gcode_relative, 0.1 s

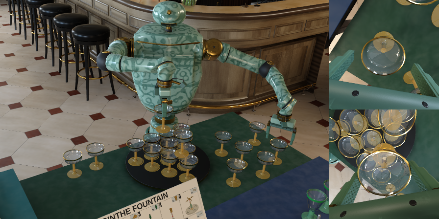R 488 -35 340, 0 0 -100, 100 2 0, 89. L 423 561 139, -3 1 -100, -51 -86 0, 110. Base. Camera 1974 -118 1136, -88 5 -47, 4 100 3

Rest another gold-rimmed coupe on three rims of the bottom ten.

T1 G91 G1 X-0.6 Y1.0 Z-14.2 A-0.1 B0.0 C0.3 S84.0
T2 G91 G1 X-0.1 Y0.3 Z-0.4
